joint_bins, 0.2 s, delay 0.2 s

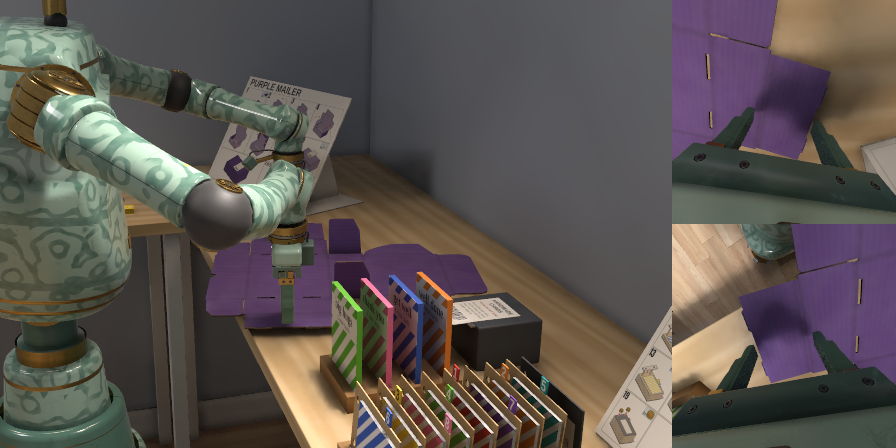R joints 69 47 -85 113 98 -98 107, 406 -187 39, 1 4 -100, 18 98 4, 78. L joints 71 48 -81 92 104 -96 62, 491 267 39, -1 -4 -100, 18 98 -4, 80. Torso joints 362. Base. Camera 161 -1582 647, 22 92 -31, 97 -23 1

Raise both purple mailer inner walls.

126 124 127 124 125 130 128 181 126 125 127 127 125 130 130 184 128 128 128 128
